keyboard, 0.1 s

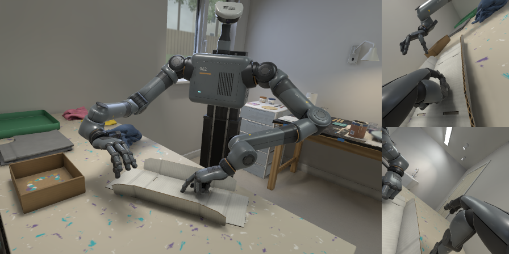R -187 358 626, 43 77 -47, 54 -64 -55, 96, tips 17 -9 123, 29 103 124, 6 104 124, -18 104 121. L 66 482 698, -18 98 -2, 98 18 11, 0, tips 35 -77 94, 30 -110 121, 6 -40 65, -13 -38 60. Base. Camera 482, 2 31 95, 100 -7 0

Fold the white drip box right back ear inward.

R> f4 s3 q1 x7 thumb 0 -3 -2 index 0 -1 0 middle 0 -1 -1
